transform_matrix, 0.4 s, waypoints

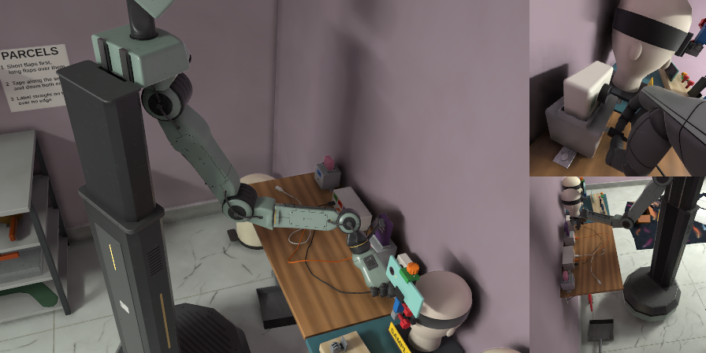R 388 -608 19, 25 -18 -95, -50 -87 3, 2, tips 23 39 128, 25 68 131, 8 54 76, -13 51 67. Base. Camera -644 -1002 1244, 60 53 -60, 67 -74 2
matrix: 0.830 -0.498 0.250 0.388 -0.466 -0.867 -0.177 -0.608 0.305 0.030 -0.952 0.019; gripper: 0.002; thumb: 0.023 0.039 0.128; index: 0.025 0.068 0.131; middle: 0.008 0.054 0.076; ring: -0.013 0.051 0.067
base: 0.000 0.000 0.000

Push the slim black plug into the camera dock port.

matrix: 0.831 -0.497 0.250 0.392 -0.465 -0.867 -0.177 -0.609 0.305 0.031 -0.952 0.020; gripper: 0.000; thumb: 0.024 0.046 0.125; index: 0.026 0.060 0.127; ring: -0.013 0.051 0.068
